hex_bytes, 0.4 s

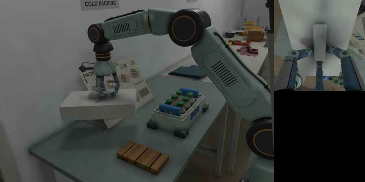R -147 346 830, -2 100 0, 51 1 86, 29, tips 0 -22 146, 20 12 145, -19 11 145. Base. Camera 566, -2 38 93, 100 6 0

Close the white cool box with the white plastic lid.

54BC0B7F081F81651AE67800800800800800800800800800800800800
